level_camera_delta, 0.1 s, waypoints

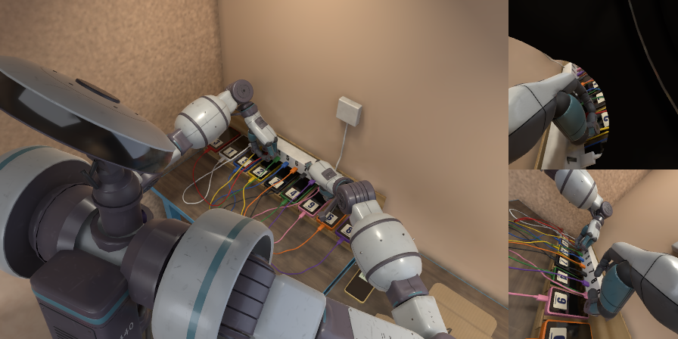R 197 1023 906, 4 89 46, -47 -39 79, 17, tips 24 31 134, 25 85 135, 9 54 93. L 22 1078 1085, 4 100 -6, -78 7 62, 0, tips 25 -46 133, 28 -65 135, 9 -54 87. Base. Camera 1177, -1 72 69, 100 1 0

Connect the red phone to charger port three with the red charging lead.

R501500500499499499501t500500500i500500500m500500499 L506500502502508502500t500497499i500502499m500500500 B500500500
